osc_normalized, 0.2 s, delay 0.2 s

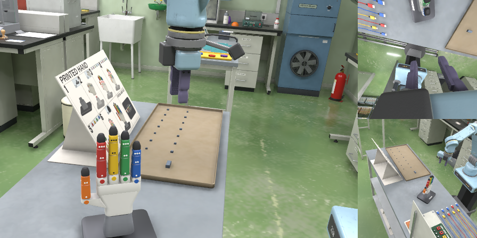R 556 111 1233, 0 0 -100, 48 -88 0, 39. Base. Camera 458 721 1430, 15 -92 -37, -98 -19 7

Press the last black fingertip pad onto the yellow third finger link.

done
